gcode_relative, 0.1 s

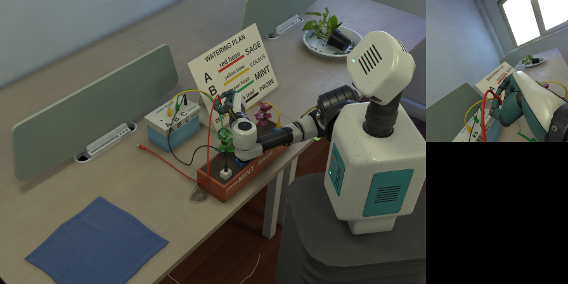R 294 -538 279, 60 -73 -33, -67 -69 30, 4, tips 19 32 107, 18 57 110, 6 46 63, -10 43 56, -22 42 51. Base. Camera 474 776 1296, -9 -73 -68, -99 13 0

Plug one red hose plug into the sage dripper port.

G91 G1 X1.4 Y-0.2 Z-0.5 A0.0 B0.0 C0.0 S0.0
M100 (base) -22.9 -0.4 -1.2
